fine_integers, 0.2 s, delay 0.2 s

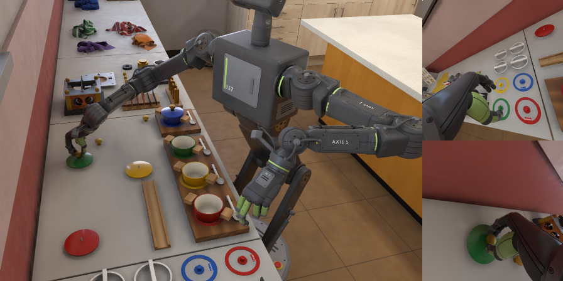R 513 -446 43, -1 0 -100, 43 -90 -1, 19, tips 13 30 124, 24 63 125, 7 65 125, -10 43 56, -22 42 51. L 386 336 230, 0 1 -100, -100 0 0, 52, tips 15 -13 124, 24 -81 126, 6 -80 125, -10 -40 66, -22 -39 60. Base. Camera 969 759 936, -58 -59 -56, -73 68 4
51279,-44615,4336,-30607,-6857,78,1933,1344,2956,12412,2425,6319,12536,662,6459,12525,-1035,4310,5569,-2195,4175,5096,38593,33568,22996,-22210,22193,104,5234,1482,-1328,12434,2392,-8080,12574,635,-8044,12532,-976,-3985,6583,-2151,-3868,6000,0,0,0

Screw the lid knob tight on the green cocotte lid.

51129,-44289,3947,-31370,-620,230,443,1783,4952,11807,2243,5433,12289,533,5392,12154,-1059,4342,5555,-2151,4173,5087,38681,33603,22951,-22211,22194,107,5231,1488,-1337,12435,2392,-8076,12577,631,-8050,12529,-980,-3978,6581,-2128,-3865,6000,-18,-6,3
